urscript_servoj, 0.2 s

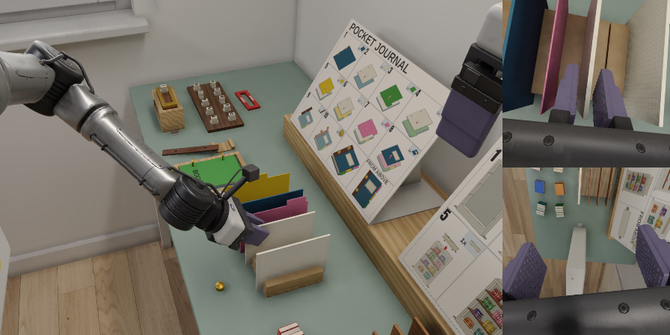R joints 102 11 -81 77 -77 97 -38, 544 33 543, -2 13 -99, 95 30 2, 94. L joints 16 66 -63 113 -10 -45 -92, 426 363 99, 74 2 -67, 3 -100 0, 19. Torso joints 531. Base. Camera 229 -244 768, 23 75 -62, 96 -30 0
servoj([1.7829, 0.1835, -1.4082, 1.3462, -1.3382, 1.6939, -0.6675]) # right
rq_move(0) # right
servoj([0.2741, 1.1462, -1.0963, 1.9739, -0.1817, -0.7908, -1.6048]) # left
rq_move(204) # left
set_torso([0.531])
set_base([0.000, 0.000, 0.0000])

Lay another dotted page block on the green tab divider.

servoj([0.2737, 1.1470, -1.0961, 1.9746, -0.1819, -0.7910, -1.6043]) # left
rq_move(255) # left
